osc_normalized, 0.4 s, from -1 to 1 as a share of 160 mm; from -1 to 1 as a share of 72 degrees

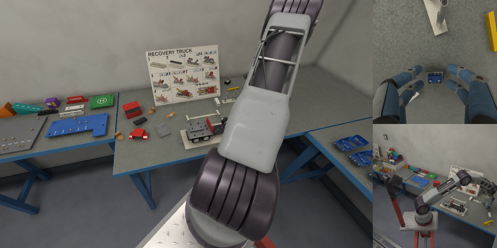R 498 -668 854, 0 0 -100, 66 -75 0, 48, tips 18 -32 146, 18 32 146, -18 32 146, -18 -32 146. Base. Camera 259 134 1400, 48 -48 -73, -71 -70 0

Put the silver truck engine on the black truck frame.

[0.002, 0.001, -0.086, 0.000, 0.000, 0.000, 0.23, 0.000, 0.000, 0.000, 0.000, 0.000, 0.000, 0.000, 0.000, 0.000, 0.000, 0.000, 0.000, 0.000, 0.000, 0.000]
